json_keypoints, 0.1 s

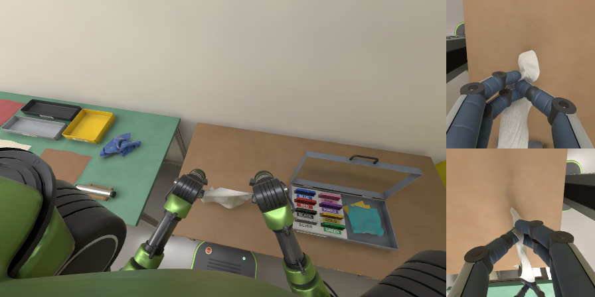R 342 -74 1127, 0 2 -100, -100 1 0, 0, tips 0 -5 146, 12 1 146, -12 6 148. L 341 164 1047, 0 0 -100, 100 6 0, 0, tips 0 1 144, 12 -8 146, -12 0 145. Base. Camera 99 13 1825, 52 10 -85, 19 -98 0
{"right": {"points": [341.9, -76.9, 1246.7, 351.6, -74.2, 1126.7, 331.6, -74.1, 1126.7], "thumb": [0.0, -5.1, 146.4], "index": [11.5, 1.4, 145.7], "middle": [-11.5, 6.3, 148.4]}, "left": {"points": [340.3, 164.1, 1166.9, 350.6, 164.4, 1046.9, 330.6, 163.2, 1046.9], "thumb": [0.0, 1.1, 143.7], "index": [11.5, -7.9, 145.9], "middle": [-11.5, 0.4, 144.6]}, "base": [0.0, 0.0, 0.000]}

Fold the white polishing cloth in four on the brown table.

{"right": {"points": [358.8, -79.3, 1236.3, 368.8, -74.8, 1116.4, 348.8, -74.6, 1116.4], "thumb": [0.0, 26.7, 125.5], "index": [11.5, -19.4, 133.9], "middle": [-11.5, -21.2, 132.7]}, "left": {"points": [355.0, 163.8, 1156.5, 365.6, 164.3, 1036.6, 345.6, 163.0, 1036.5], "thumb": [0.0, -23.3, 126.3], "index": [11.5, 14.6, 134.3], "middle": [-11.5, 18.3, 133.3]}, "base": [0.0, -0.2, 0.000]}
